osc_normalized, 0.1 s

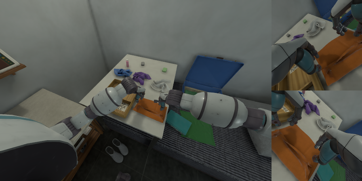R 607 -16 60, -9 -3 -100, 96 25 -9, 30, tips 21 33 153, 30 84 155, 5 84 155. L 605 172 60, -10 2 -99, -97 20 10, 30, tips 21 -33 153, 30 -83 155, 6 -83 155. Base. Head 22 49. Camera 173 30 689, 61 25 -75, 37 -93 0

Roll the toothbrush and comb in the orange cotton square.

[0.029, -0.020, 0.016, 0.013, -0.050, -0.035, 0.49, 0.000, 0.000, 0.000, 0.000, 0.000, 0.000, 0.000, 0.000, 0.000, 0.038, -0.006, 0.019, -0.019, -0.048, -0.008, 0.49, 0.000, 0.000, 0.000, 0.000, 0.000, 0.000, 0.000, 0.000, 0.000, 0.000, 0.000, 0.000, 0.000, 0.000]
